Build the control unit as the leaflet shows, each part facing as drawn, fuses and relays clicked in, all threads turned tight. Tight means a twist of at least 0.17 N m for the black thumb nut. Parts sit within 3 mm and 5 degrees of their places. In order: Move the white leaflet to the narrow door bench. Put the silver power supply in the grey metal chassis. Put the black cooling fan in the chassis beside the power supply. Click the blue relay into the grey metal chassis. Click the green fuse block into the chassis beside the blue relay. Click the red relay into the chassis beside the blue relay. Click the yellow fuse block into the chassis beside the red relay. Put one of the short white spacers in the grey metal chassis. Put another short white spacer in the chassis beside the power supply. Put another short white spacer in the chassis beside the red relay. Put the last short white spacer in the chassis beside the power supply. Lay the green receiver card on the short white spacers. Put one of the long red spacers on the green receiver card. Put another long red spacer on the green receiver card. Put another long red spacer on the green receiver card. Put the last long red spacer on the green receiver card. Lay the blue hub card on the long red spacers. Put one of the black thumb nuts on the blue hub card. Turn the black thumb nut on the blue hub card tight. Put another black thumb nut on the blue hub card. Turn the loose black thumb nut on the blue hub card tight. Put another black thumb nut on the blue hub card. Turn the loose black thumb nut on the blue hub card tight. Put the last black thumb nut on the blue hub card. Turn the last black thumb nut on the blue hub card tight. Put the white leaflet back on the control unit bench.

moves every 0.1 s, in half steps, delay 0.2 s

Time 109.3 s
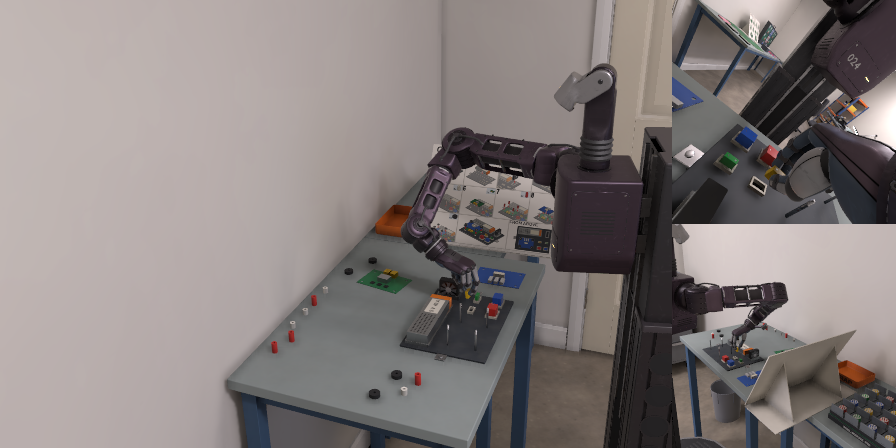C524 R572728656521597490586477454004t513530604i520547605m505546606r492535549l482535544e574653712

hold
hold
hold
hold
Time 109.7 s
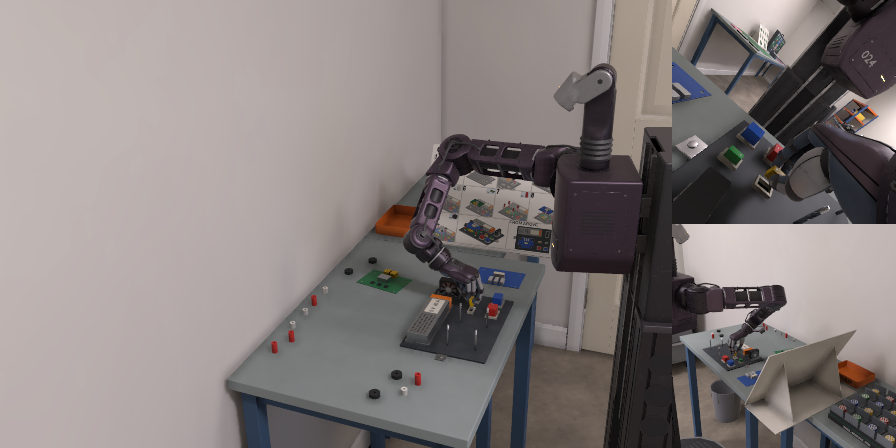C524 R573732655522597490588476458004t513530604i520547605m505546606r492535549l482535544e572656709

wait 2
R501502498501498502500
R501504496504498507500
R503506497506496514500
R503506497506494516500
R503510497506494514500
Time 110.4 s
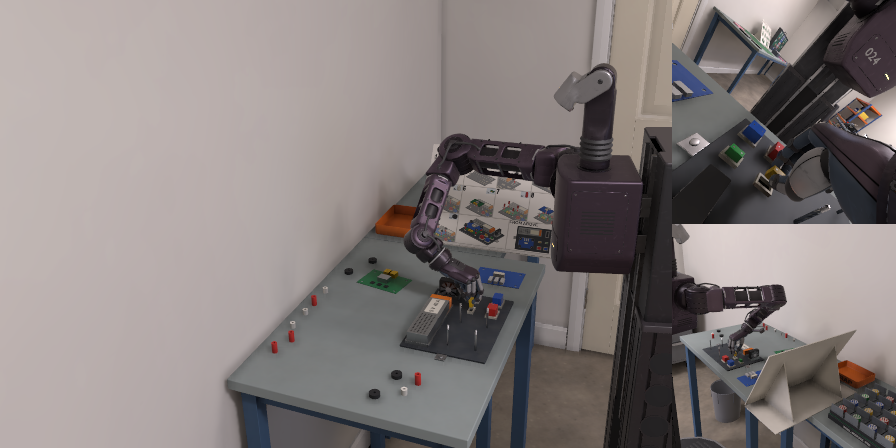C524 R573733655519598492589480459004t513530604i520547605m505546606r492535549l482535544e572656709

R501512498505496512500
R501510498
R501508498e508516508
hold
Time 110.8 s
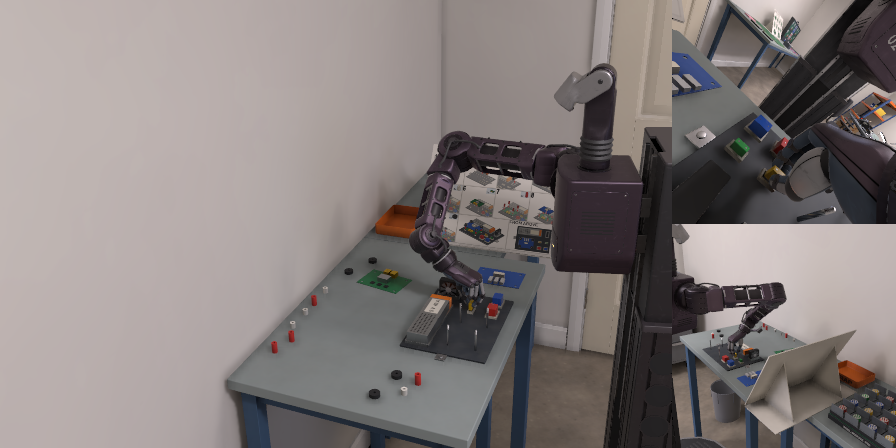C524 R572735655510599496591489461004t513530604i520547605m505546606r492535549l482535544e571654708

hold
hold
hold
hold
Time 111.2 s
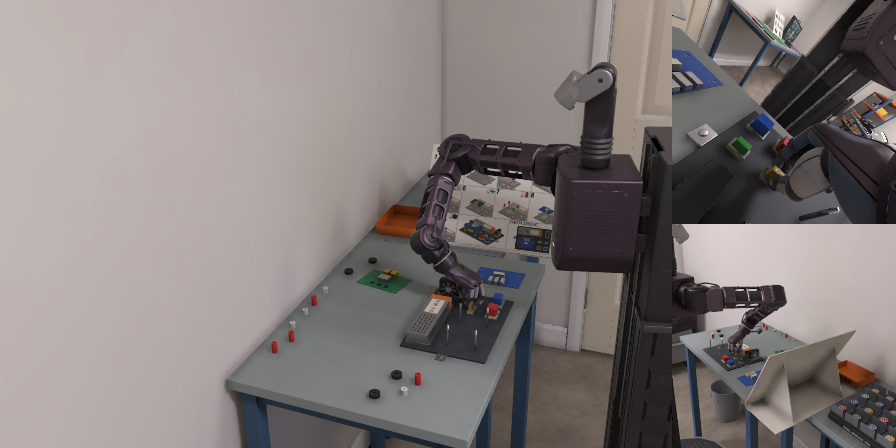C524 R573736655509599496592490461004t513530604i520547605m505546606r492535549l482535544e572656709

Rt501518493i499492497m499491495l500500501
R501502498t504531483i497485493m499484490
R501510498t506540473i496480489m498479485r499501500l501500500
R502516499i496479489r499501499l500500499
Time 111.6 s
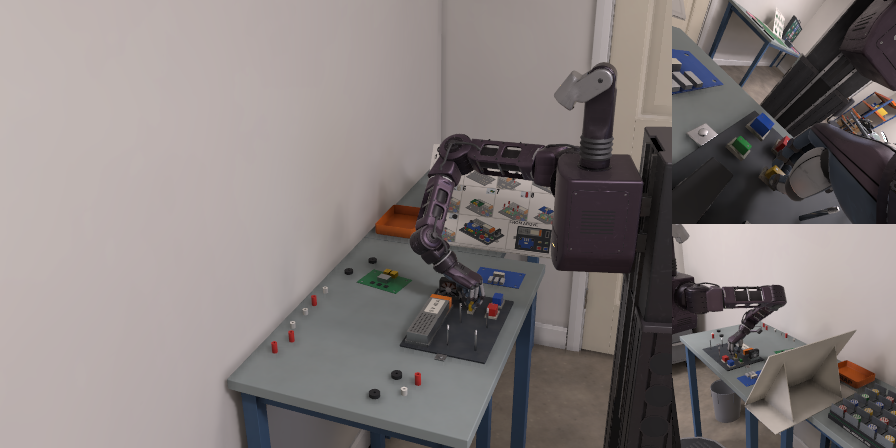C524 R572736655509599496592490461003t513531604i520547605m505546605r492535549l482535544e572656709

R501520498t506538474m499479486
R501522498r500501499l500500499
R501526498r500501499
R502528499
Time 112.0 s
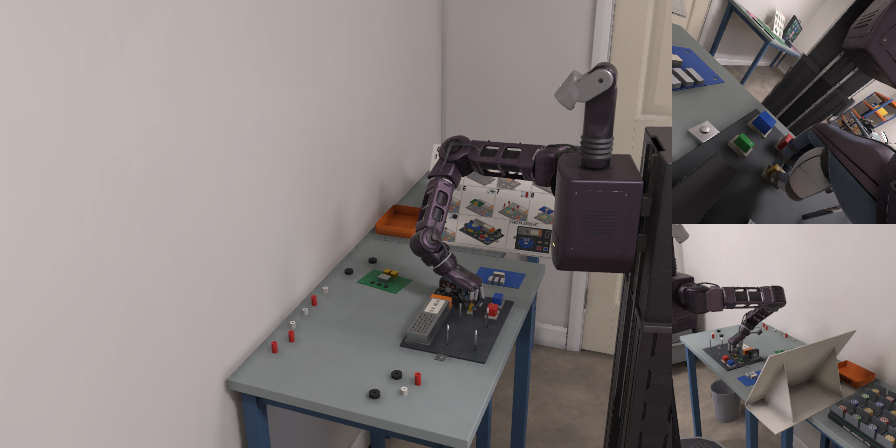C524 R572737655509599496592490461001t514533603i519547605m505546605r491535548l482535544e572657709

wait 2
R501514498
R501502498
R501494498
R502490499
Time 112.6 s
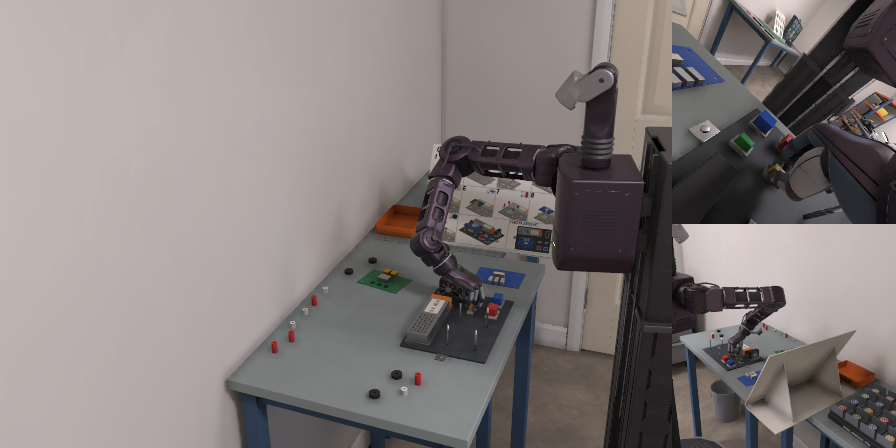C524 R572737655509599496592490461001t514533603i519547605m505546605r491536547l482535543e572657709

R502490499
hold
hold
hold
hold
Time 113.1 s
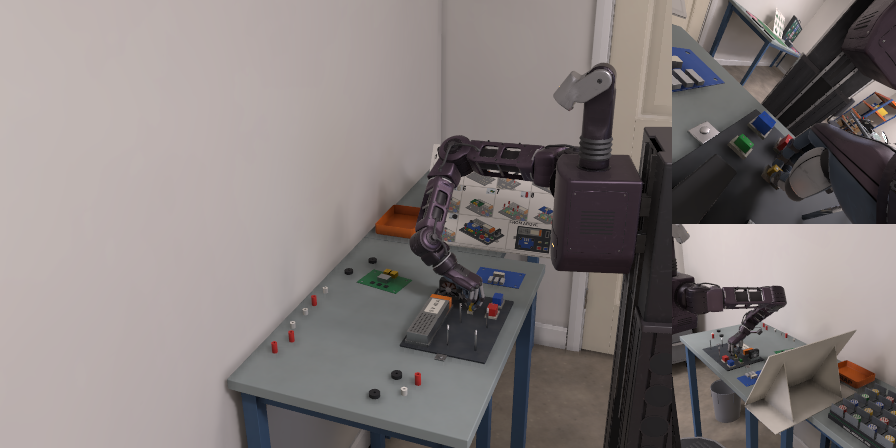C524 R572737655510599496592490461001t514532603i519547605m505546605r491536547l482535543e572657709

R502498499
hold
hold
hold
R502500499
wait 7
Rt505533480i497482491m499482489
R501494498t501514495i499493498m499493497
R501490498t500499500i500501500m500501500
Rt500497500i500503500m501503500
Rt500496499i500505499m501504499
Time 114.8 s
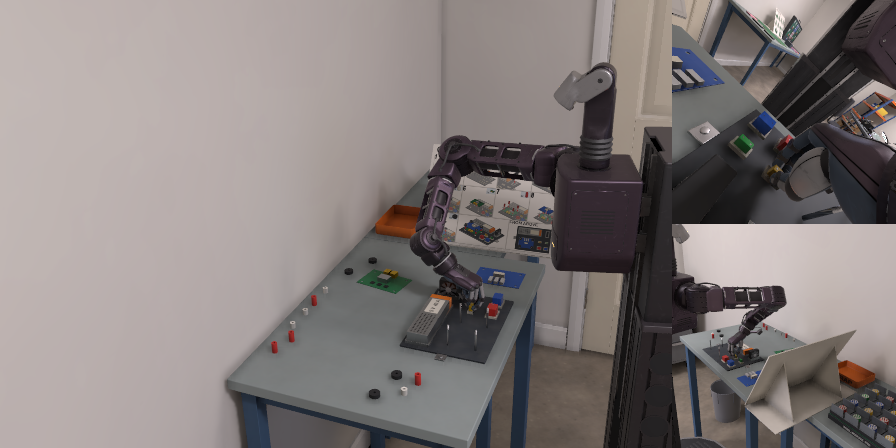C524 R573737655510599496592490461003t513531604i519548606m504546606r491536547l482535543e572657709

R501496496t500488500i500512500m500513499r500500502l500499503
Rt500490501i500510500m500511500r500498505
Ri500506500r500499503
Rr500499505l501498503
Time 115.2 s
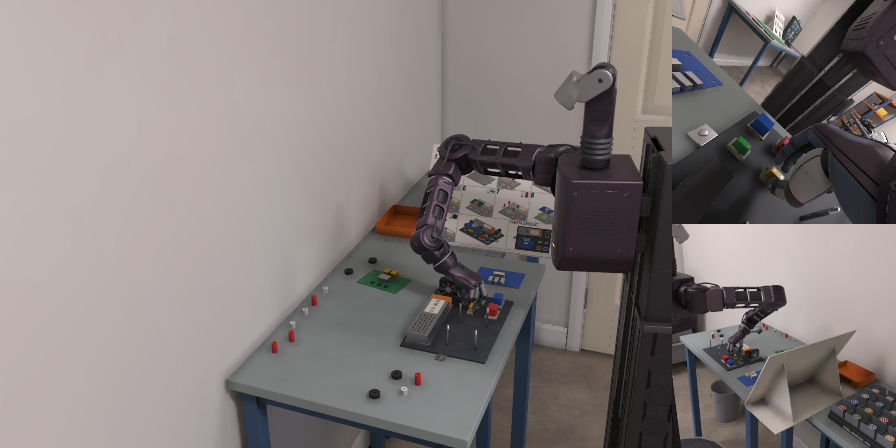C524 R573736655510599496592490461020t513523604i519556605m505555605r491536548l481534545e572656709

Rt499499500r500499504l501499503
Rl501499502
Ri501500500l500500501
Rr500500501l500500501
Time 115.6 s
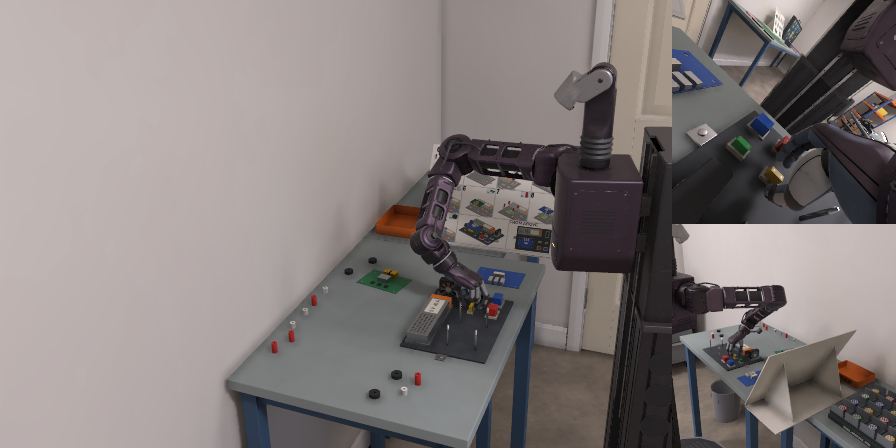C524 R573736655509599496592490461028t513519604i519560605m505560605r491534554l482532548e572656709

hold
R501498498
R501484498
R500468492500504500500
R500448463501512502500
R498438425503524503500
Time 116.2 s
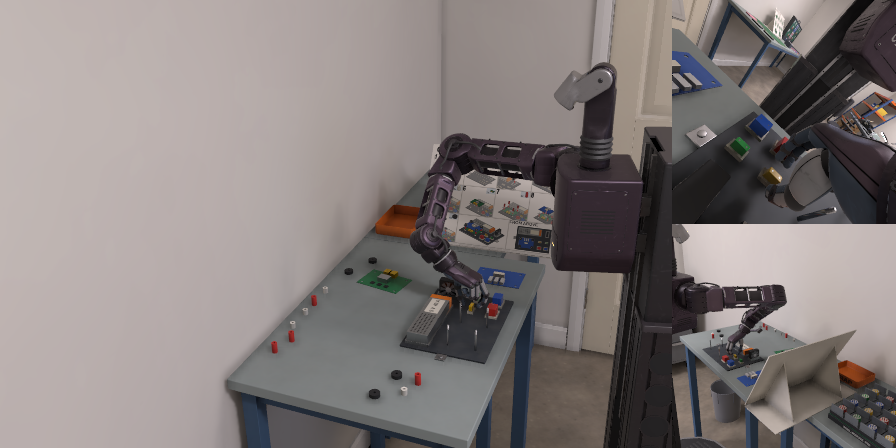C524 R572734655509599496591490461028t512519604i520560605m505560605r491534555l482532550e572656709

R491442390505532505500
R485456374505538505500
R471470370502542507500
R456476372502544507500
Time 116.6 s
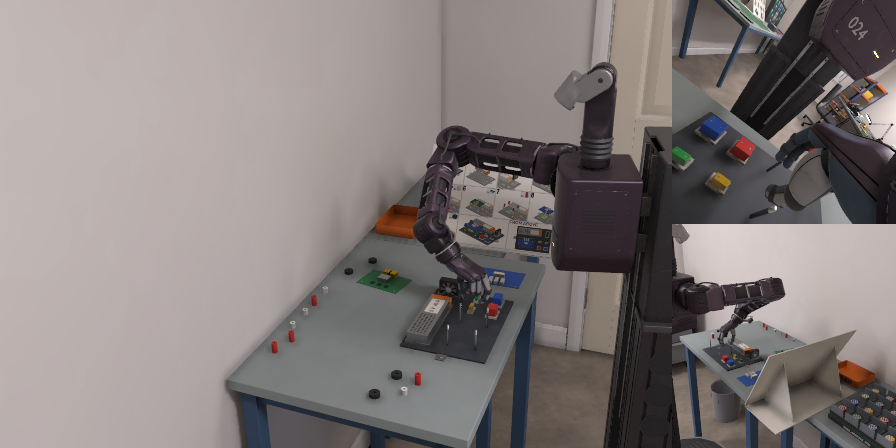C524 R571723640506600497584493446028t512519604i520560605m505560605r491534555l482532550e569649705

R442484378505542505500
R436488385505536505500
R446492409503526503500
R461494438501516502500
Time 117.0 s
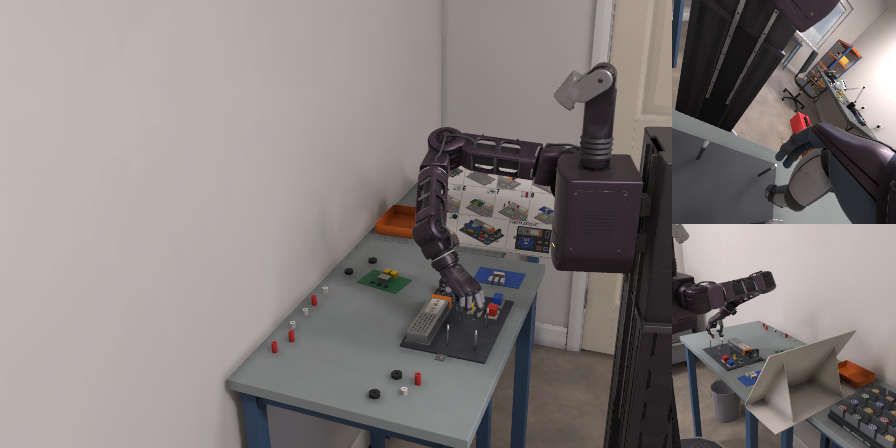C524 R562719615502600500566499425028t512519604i520560605m505560605r491534555l482532550e561645689

R478498467499510502500
hold
hold
hold
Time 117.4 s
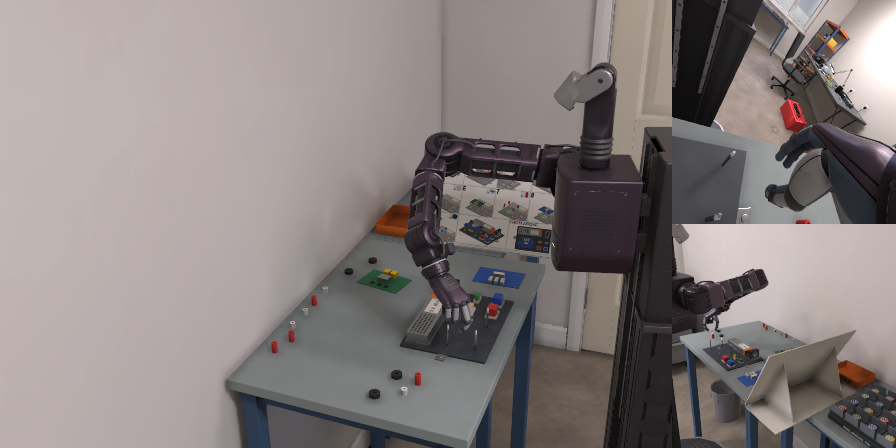C524 R555718604501600501557500418028t512519604i520560605m505560605r491534555l482532550e557644678

hold
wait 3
R502502501
hold
hold
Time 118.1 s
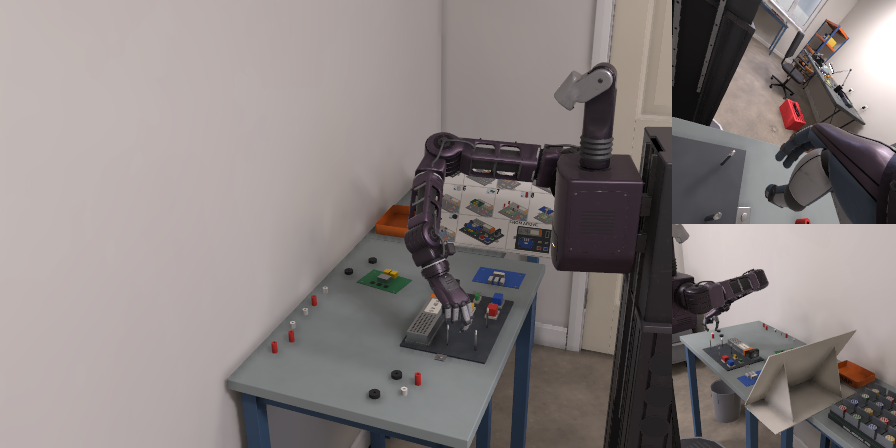C524 R555718604500600500557500418028t512519604i520560605m505560605r491534555l482532550e557644678

R501498498
hold
B503501500
B514503502
B530506503
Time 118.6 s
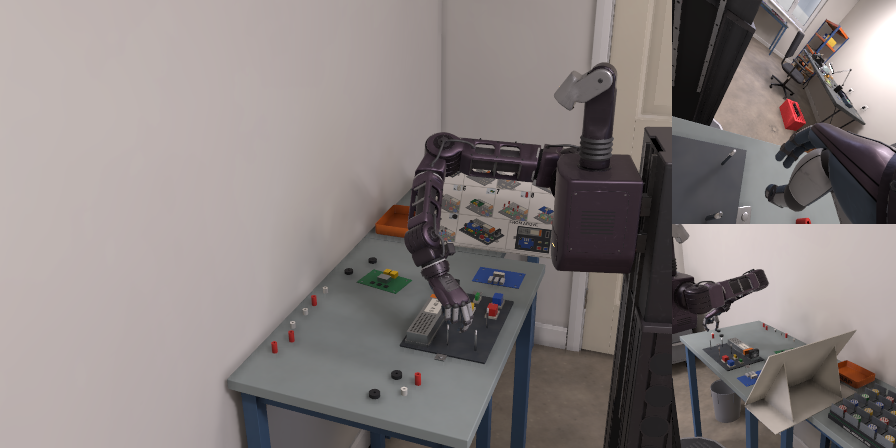C524 R555718605500600500557500418028t512519604i520560605m505560605r491534555l482532550e557644678

B542509505
R488506499 B545510505
B540508505
B527505503
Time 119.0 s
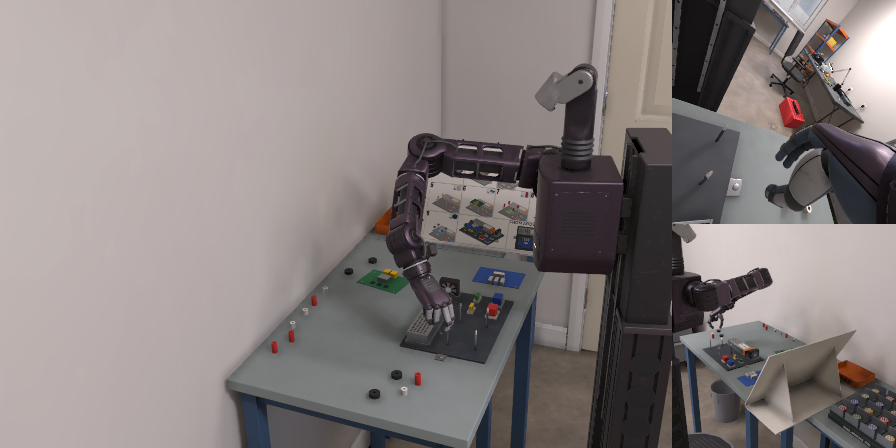C524 R541718604500600500558500418028t512519604i520560605m505560605r491534555l482532550e546645677

B511502501
hold
hold
hold
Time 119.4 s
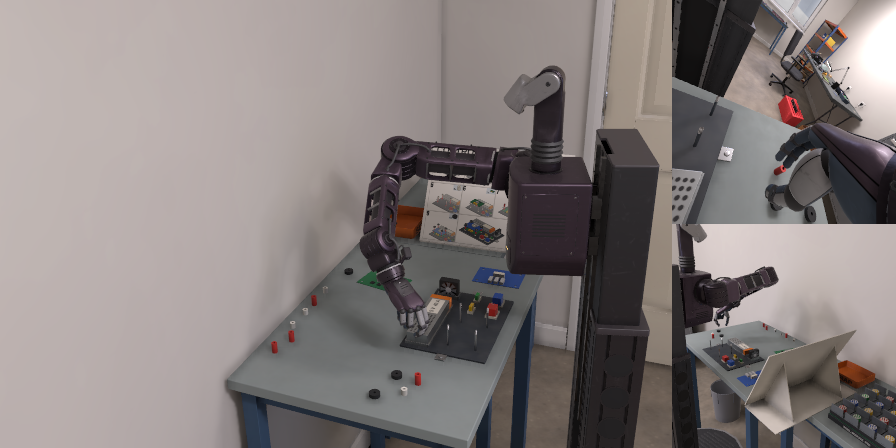C524 R531718603501600500559500419028t512519604i520560605m505560605r491534555l482532550e532644676

hold
hold
hold
hold
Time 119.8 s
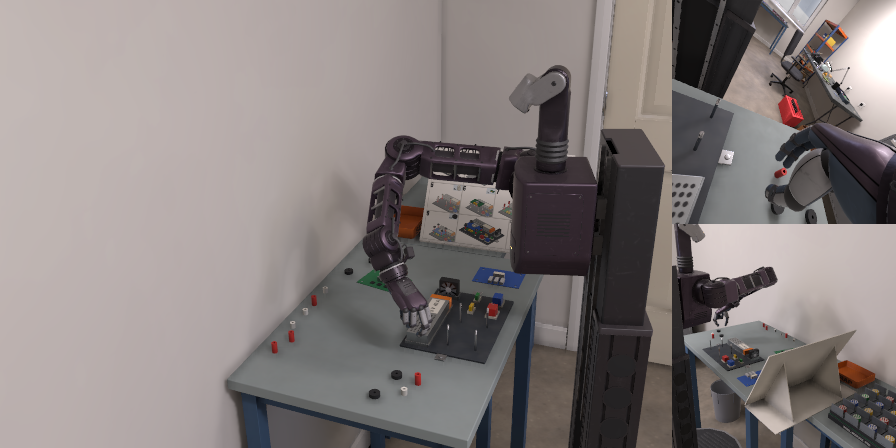C524 R532718603500600500558500419028t512519604i520560605m505560605r491534555l482532550e533645676

R498502485500502500500
R492508469500506500500
R482516443500514500500
R475522425500522500500e490526439
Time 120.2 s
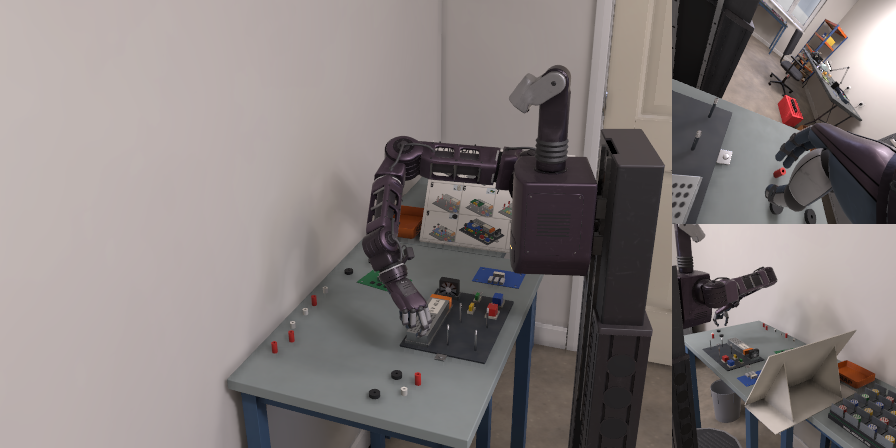C524 R531719601500600500558500418028t512519604i520560605m505560605r491534555l482532550e533645675

R472526413499526502500e492542440
R471528415499528502500e494546440
R476530427499524502500
R482530443499518502500
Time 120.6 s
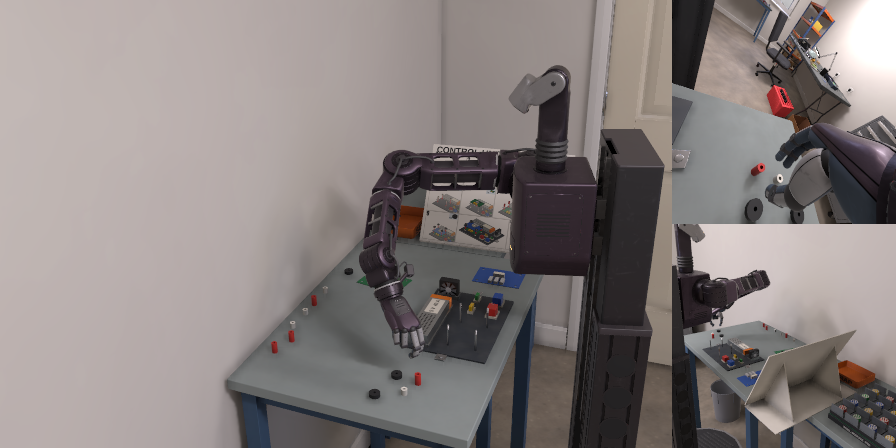C524 R526723587500600500545500411028t512519604i520560605m505560605r491534555l482532550e531650665

R489526464499512502500e502542476
R493522479499508502500e504544495
R498514493e502528501
R501506498e501506498
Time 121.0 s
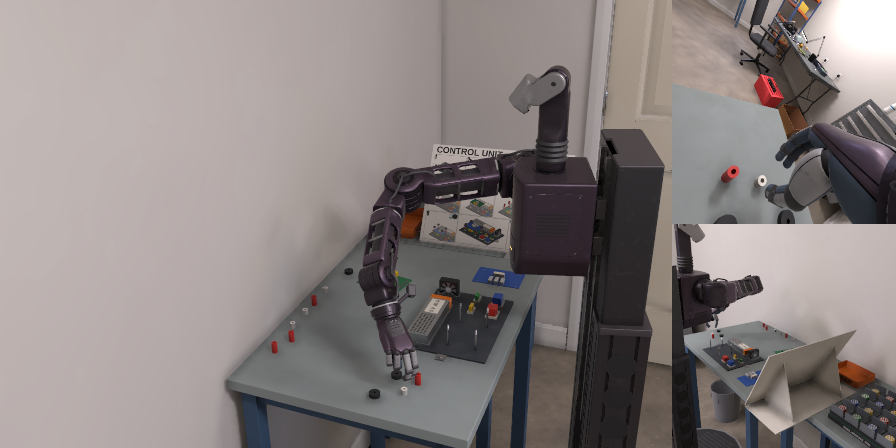C524 R523729577500600500535500406028t512519604i520560605m505560605r491534555l482532550e531657655

hold
hold
hold
R502508501
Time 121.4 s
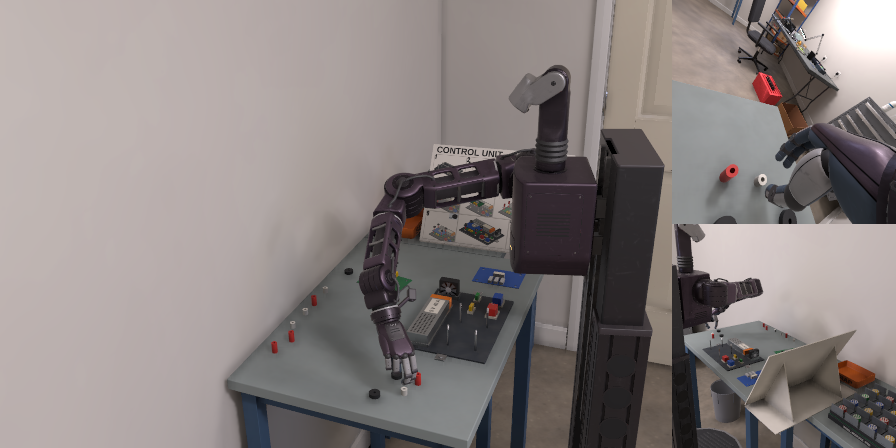C524 R523730576500600500534500406028t512519604i520560605m505560605r491534555l482532550e531661655

R502520501e502524501
R504536501e504542499
R504544499e508554500
R502538499e509548498
R502528501500502500500
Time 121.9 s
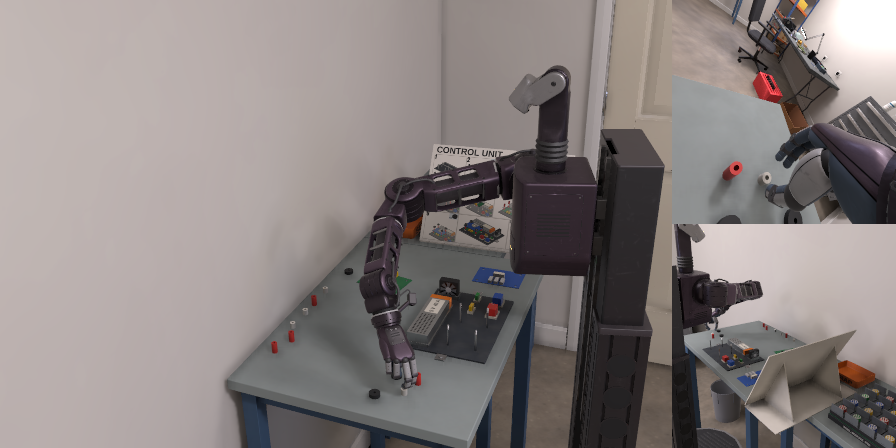C524 R523734577500600500534500406028t512519604i520560605m505560605r491534555l482532550e532665656

R502514501
R502506501500500500500
hold
hold
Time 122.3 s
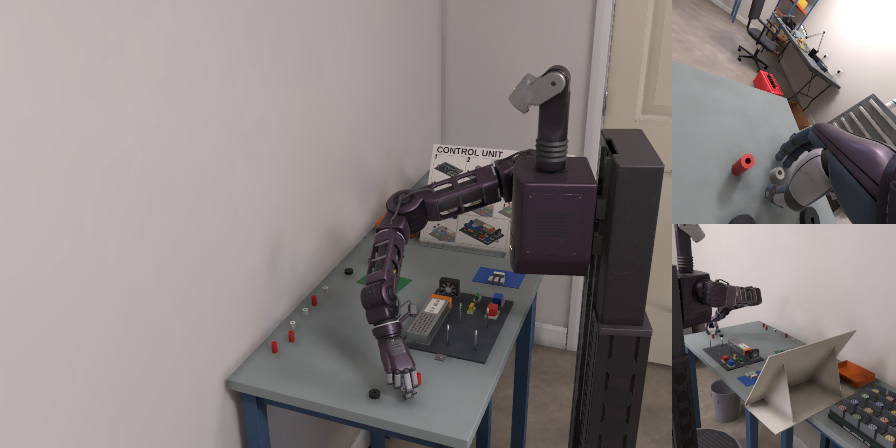C524 R523740577500600500533500406028t512519604i520560605m505560605r491534555l482532550e533672656

Rt500505500i500496500m500495500
hold
Ri500496500m500495500
Rt500504500i500496500m500495500
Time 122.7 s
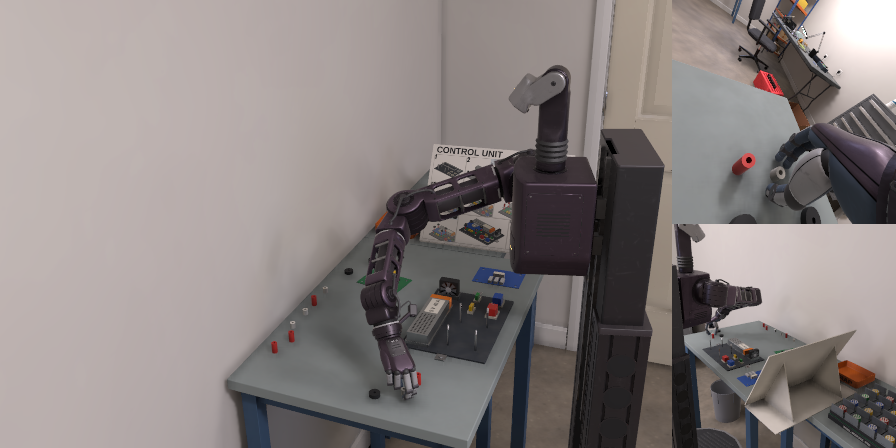C524 R523740577500600500534500406024t512521604i520558605m505557605r491534555l482532550e533672656

Ri500496500m500495500
Rt500504500i500496500m500495500
Rt500504500i500496500m500495500
Rt500504500i500496500m500495500
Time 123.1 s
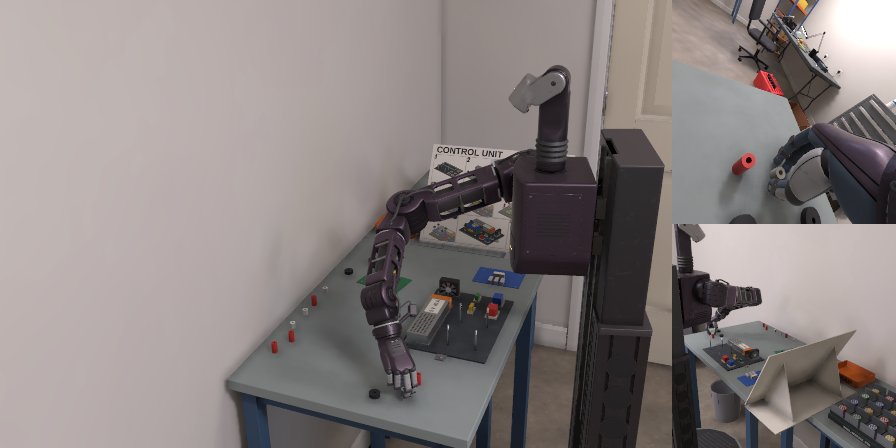C524 R523740577500600500534500406014t513525604i520553605m505551605r491534555l482532550e533672656

Rt500504500i500495500m500494500
Rt500499500i500495500m500500499
Ri499495500
Rt500507498i499499499m500496498
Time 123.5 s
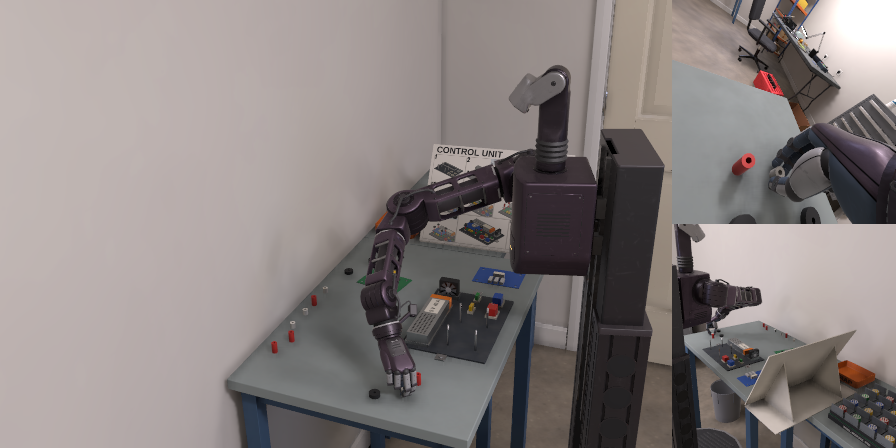C524 R523740577500600500534500406007t513527605i521548605m505547606r491534555l482532550e533672656

Rt501511498i499499499m500494499r500500498l501501498
Rt501509498i499500499m500495499
R501496498t501508498i499498499r500500497
R504482501500498500500i499497499l500500498e499496510
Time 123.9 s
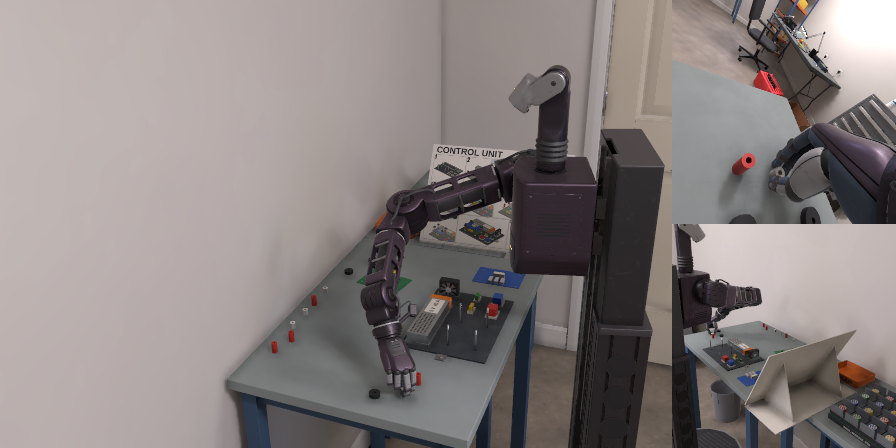C524 R523740577500600500534500406006t513528605i520548605m506547606r491534554l482533549e533672656

R511462507500494500500t500507498m499495498r500500498e497496518
R536444528500482500500r500500498l500500498e498496545
R565434551500468500500e502504567
R587438567500456500500t499508498r500501498l500501499e505500574
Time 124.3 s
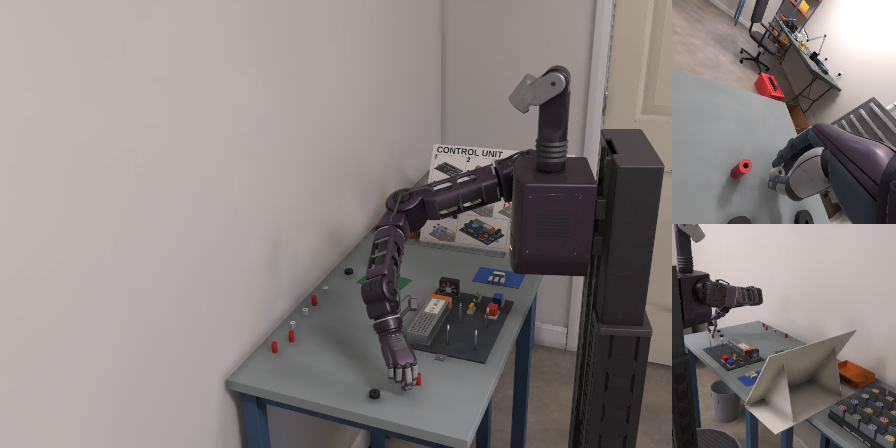C524 R525735578500600500536500407006t513528605i520548605m505546606r492534552l482533546e533671657

R597446576500448500500t499509497i500496498m500495497l500501499e504486568
R601454577500444500500t499510497m500494497r500501498l500501499
R605458579501442498500l500501498
R605462579502446499500r500501498
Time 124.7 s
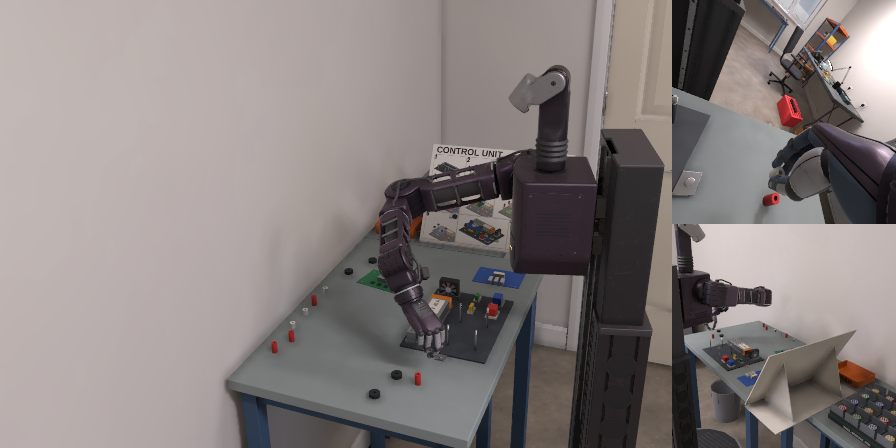C524 R541723591499600499562500422006t513528605i520548605m505546606r492535550l482534545e533670671

R599470577502452499500i499497499
R584488564501462498500
R567508550501470496500
R542524528
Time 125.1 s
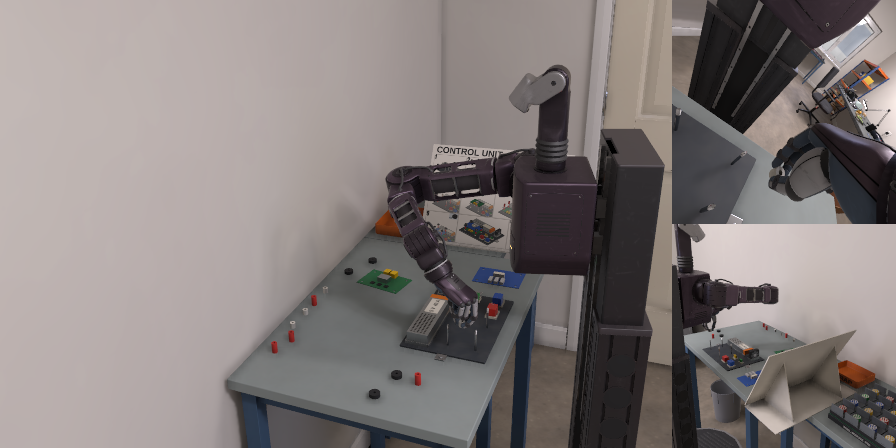C524 R560717607499600499585501448006t513529605i520548605m505546606r492536548l482535543e535665681

R518530511502492499500
R504522501
hold
hold
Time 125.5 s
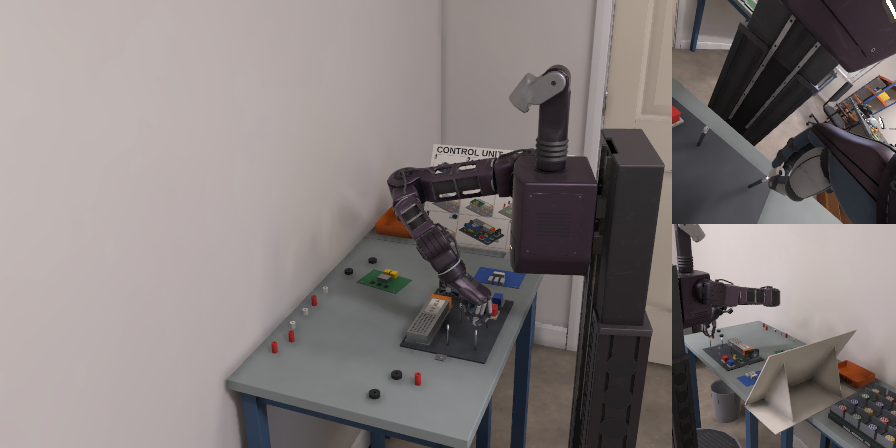C524 R567721612500600500590500457006t513529605i520548605m505546606r492536548l482535543e536668684

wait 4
R502502499498500501500
R502506499496500501500
R504508501493500504500
R504510501490500506500
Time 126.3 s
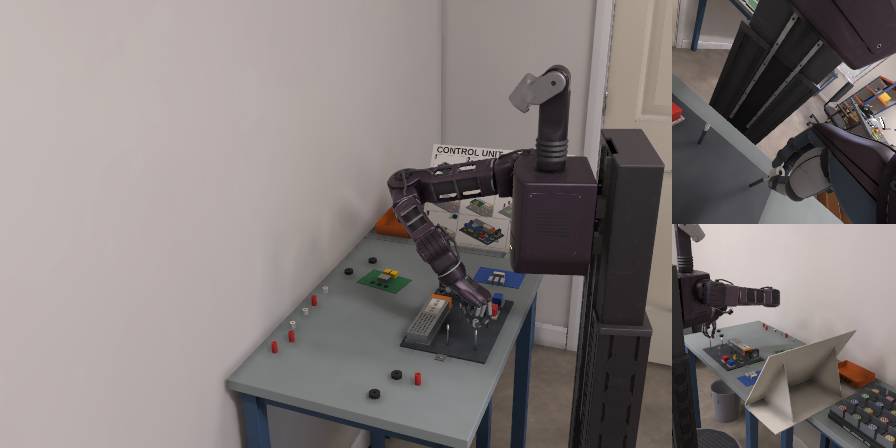C524 R567722612500600499590500457006t513529605i520548605m505546606r492536548l482535543e536668684

R502512501491500504500
R501512498
R501510498t499510497i499497500m500493497r500501499
R501508498
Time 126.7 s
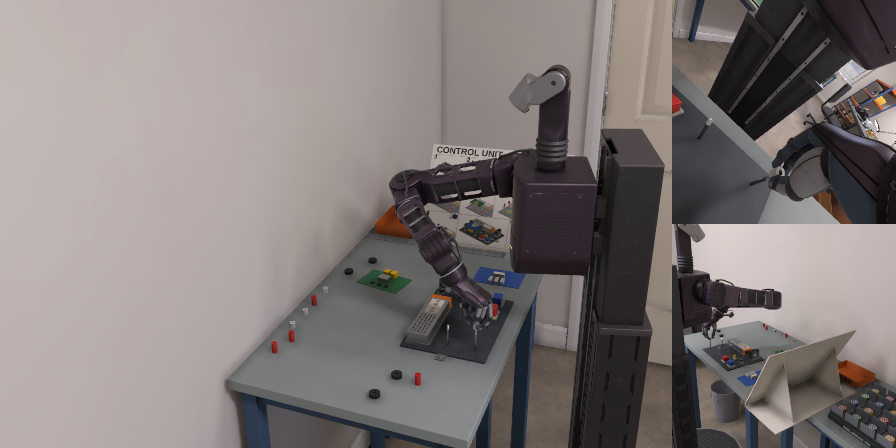C524 R568724612497600493590499457006t513529605i520548605m505546606r492536548l482535543e538670687

hold
hold
hold
R501502498
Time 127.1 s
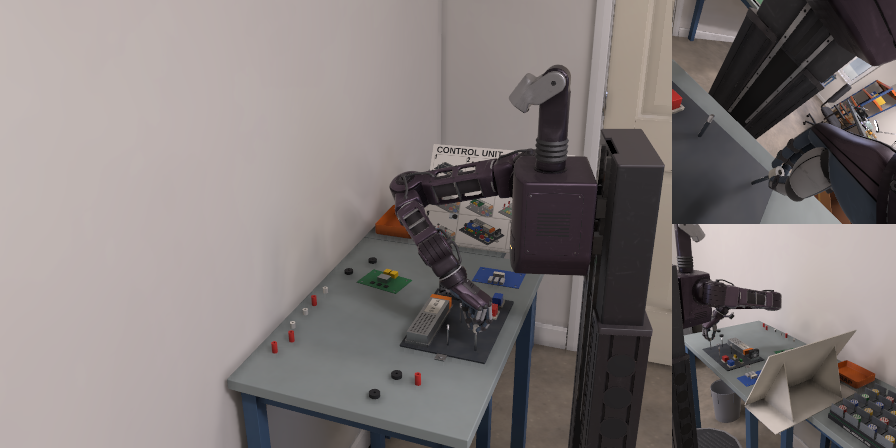C524 R568725612497600493590499457006t513529605i520548606m506546606r492537547l482535543e538671687

R501506498
R501510498
R502512499
R502512499499500502500
R501510498
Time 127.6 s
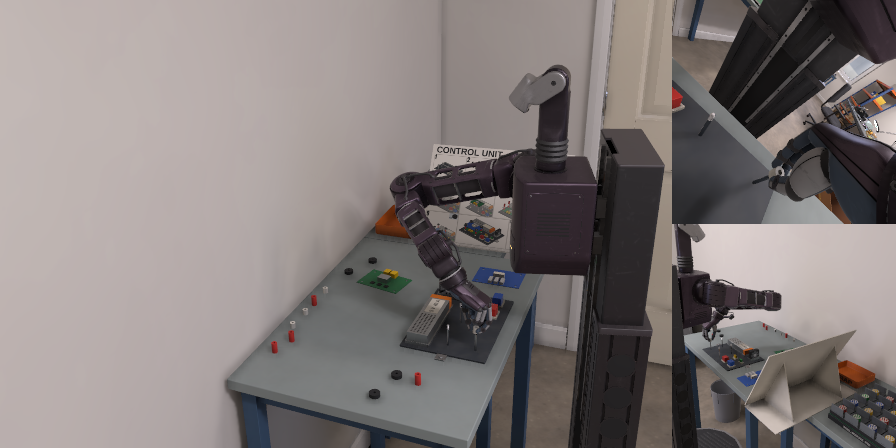C524 R568726612498600493590499457006t513529605i520548606m506546606r492537547l482535543e538672687

Rt499509497m499492496
hold
hold
R501506498
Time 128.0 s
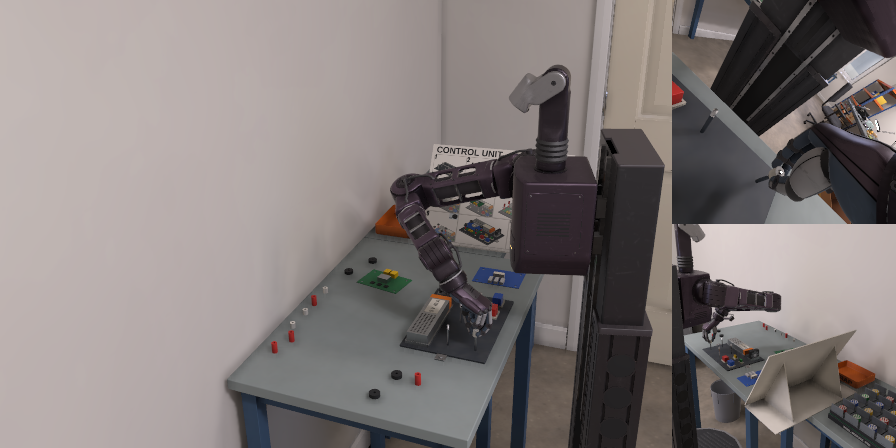C524 R568728612497600493590500457006t513528605i520548606m506546606r492537547l482535543e538673687

R501512498
R501522498
R501530498
R501536498
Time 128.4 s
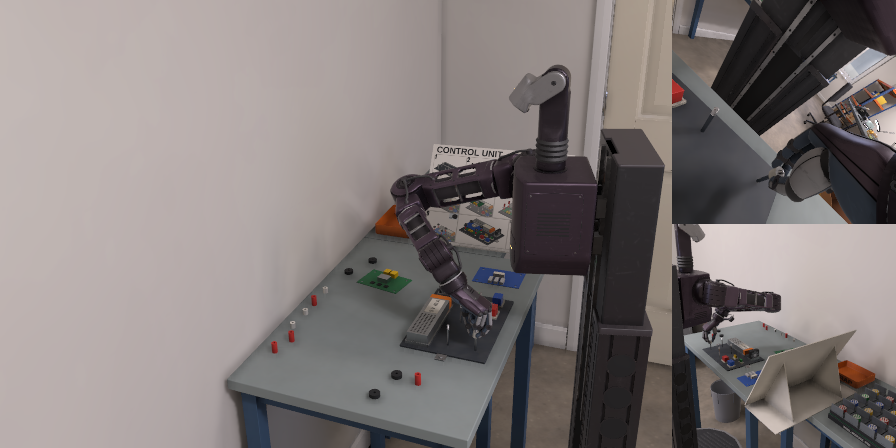C524 R568729612497600493590500457006t513528605i520548606m506546606r492537547l482535543e539674687

R502536499
R502528499
R501520498
R501510498
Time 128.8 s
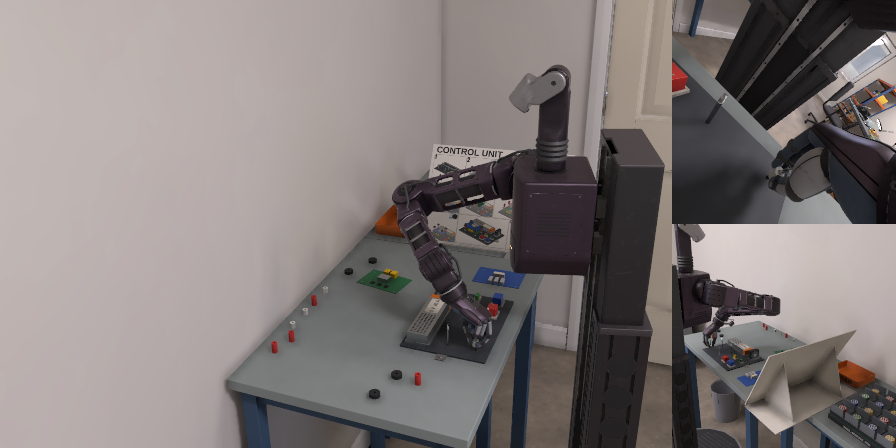C524 R568736612497600493590500457006t513528605i520548606m506546606r492537547l482535543e540678686

hold
hold
Rt499505498i500499499m499496498
Rt500501500i500501500m500499500
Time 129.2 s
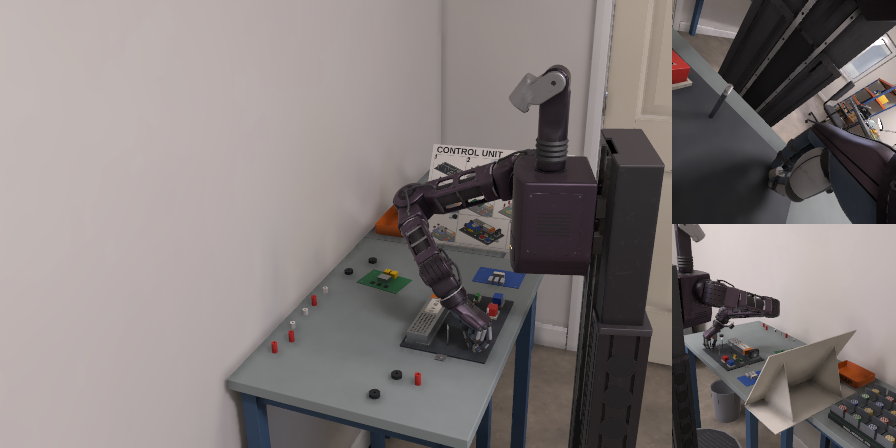C524 R568738612497600493590500457006t513528605i520547606m506546606r492537547l482535543e540679686

Rt500498500i500502500m500502500
Rt500496500i500504500m501504500
Rt500490500i500511500m500513500r500500501l500500501
Ri500511500m500515499r500498505l500500503
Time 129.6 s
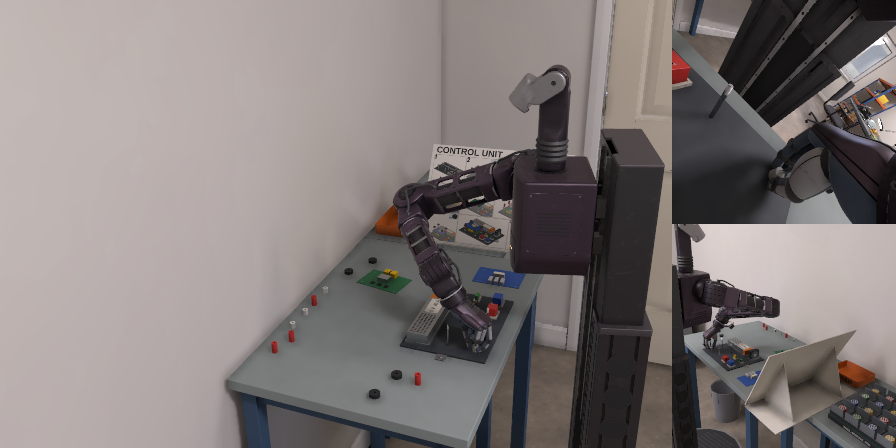C524 R568738612497600493590500457009t513526605i520549606m506547606r492537547l482535543e540679686

Rt500496500m499509500r500499503l500499503
Ri500503500r500498505l501498504
Rm500499500r500500503l500499503
Rl500500501
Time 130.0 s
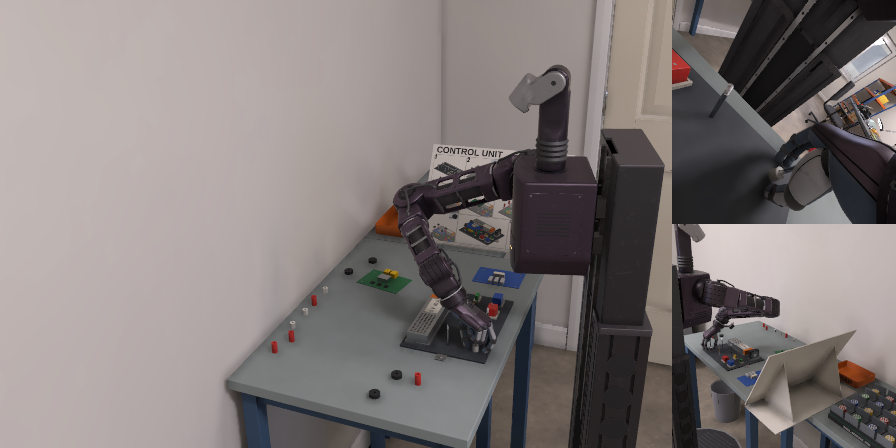C524 R568738612497600493590500457030t513518605i520560606m505561605r492535550l481534546e540679686

Rr500500502l500500501
Rl500500501
R501488498
R501470498r500499501l500500501
R498440499500502500500l501499501
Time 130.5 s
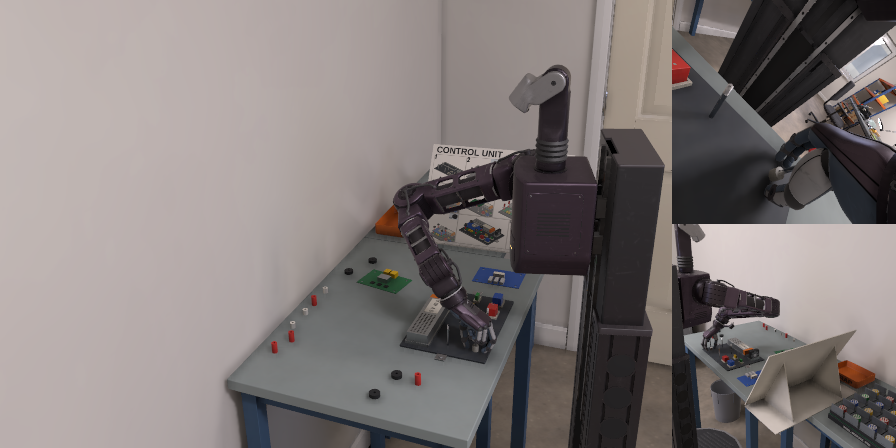C524 R568738612497600493590500457029t513519605i520560606m506560605r492534554l482533549e540679686

R496410501501508498500
R468406510501522498500
R427430526499540498500
R390462538499558498500
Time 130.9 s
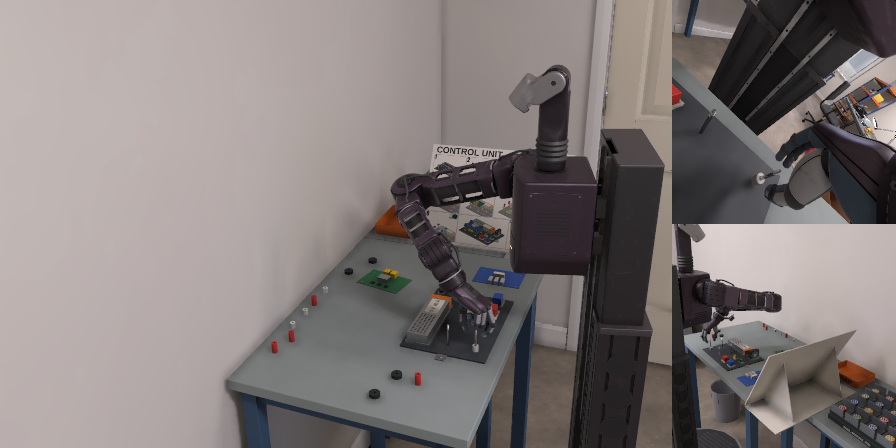C524 R567725612497600493589500454029t513519605i520560606m506560605r492534555l482533550e539673687

R374488544499570498500
R372500544498578499500
R377506541498582499500
R377506539498584499500e528488541
